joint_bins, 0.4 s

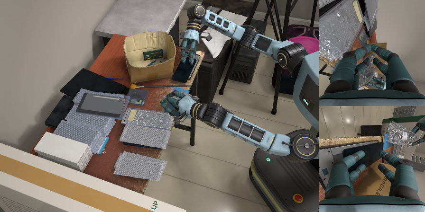R joints -1 68 40 87 109 -97 -52, 440 -478 43, 51 61 -60, 38 47 80, 30, tips 18 -23 131, 19 23 131, -19 23 131, -19 -24 131. L joints 88 -13 -66 40 -87 32 -30, 646 -247 103, 45 -85 -28, 3 -29 96, 0, tips 19 4 132, 19 -7 133, -19 -8 134, -19 9 132. Torso joints 367. Camera 990 575 1127, -23 -61 -76, -91 41 -5

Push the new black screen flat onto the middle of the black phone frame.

126 133 130 132 128 130 169 46 128 132 128 128 124 128 128 124 128 128 137 127 128 129 128 129 128 128 129 0 128 128 128 128 128 128 128 128 128 128 128 128 128
